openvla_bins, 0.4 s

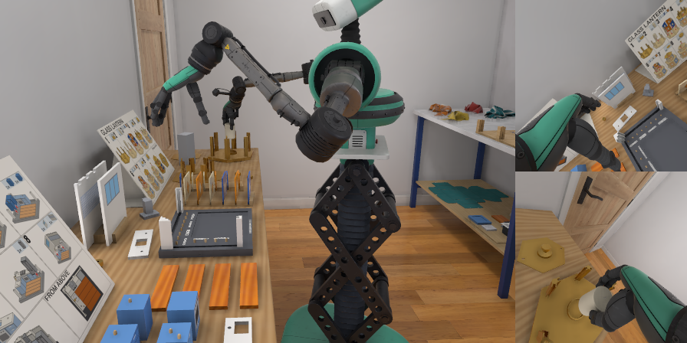R -132 -212 1931, 2 96 29, -40 -26 88, 41, tips 15 19 124, 24 73 125, 6 75 125, -9 38 59, -21 39 53. L -187 -128 1025, 3 96 29, 100 0 -10, 96, tips 15 12 123, 21 -106 124, 4 -106 125, -13 -107 122, -28 -104 102. Base. Camera 513, -2 -96 -30

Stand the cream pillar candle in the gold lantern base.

129 164 139 128 128 128 69 128 128 128 128 128 128 128 128 128 128 128 128 128 128 128 128 128 128 128 128 128 255 128 128 128 128 128 128 128 128 128 128 128 128 128 128 128 128 128 128
